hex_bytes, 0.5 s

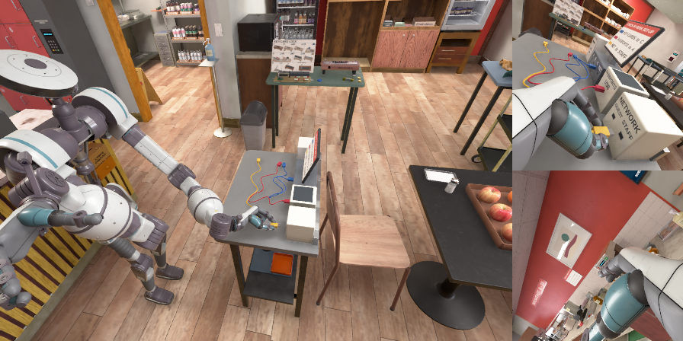R -345 352 231, 94 -3 -33, -33 -5 -94, 119, tips 21 -14 152, 30 130 154, 6 130 155. L 16 951 729, 83 55 -14, -14 -4 -99, 4, tips 24 -41 153, 24 -76 154, 9 -56 79. Base. Camera 1023, -4 65 76, 100 6 0

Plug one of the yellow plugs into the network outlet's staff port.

8008008008008008000008008008008008008008008008007FB80180C800800800FFF7FC8458147F27BF80B800800800800800800
